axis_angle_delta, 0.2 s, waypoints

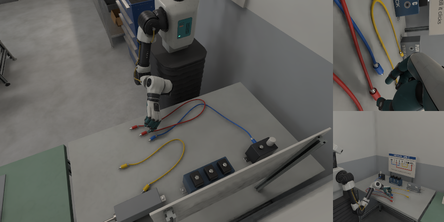R 425 -392 902, 8 -64 -77, 100 7 5, 16, tips 16 26 125, 15 69 126, 6 44 74, -10 40 66, -21 39 59. Base. Camera 930 -506 1700, -55 24 -80, 44 90 -3

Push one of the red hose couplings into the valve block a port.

position: 0.2 -1.7 -1.9; rotation: -0.85 0.06 -0.52 0.4; gripper: 1.6; thumb: -0.1 -0.1 0.0; index: 0.0 0.0 0.0; middle: 0.0 -0.1 -0.1; ring: 0.0 0.0 0.0; little: 0.0 0.0 -0.2
base: 0.0 0.0 0.0
